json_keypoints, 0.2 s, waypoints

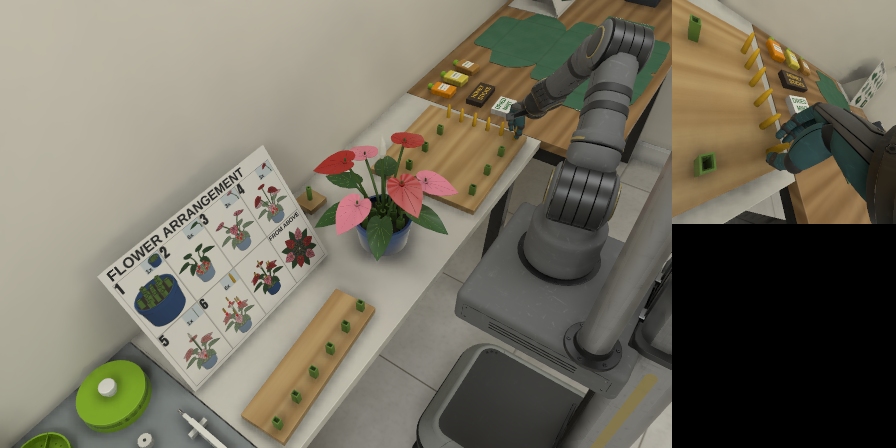R 329 -441 46, 0 0 -100, 65 -76 0, 22, tips 13 22 104, 18 56 105, 3 57 105. Base. Camera -40 738 980, 45 -51 -74, -79 -60 -7
{"arm": {"points": [328.8, -441.2, 165.7, 315.5, -424.9, 45.7, 343.1, -456.8, 45.7], "thumb": [12.8, 21.8, 104.0], "index": [17.5, 56.2, 104.9], "middle": [3.2, 56.8, 105.1]}, "base": [0.0, 0.0, 0.000]}

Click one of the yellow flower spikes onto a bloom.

{"arm": {"points": [327.7, -440.8, 165.4, 314.3, -424.3, 45.4, 342.1, -456.4, 45.4], "thumb": [13.0, 21.6, 104.0], "index": [17.5, 56.5, 105.0], "middle": [3.2, 57.0, 105.1]}}
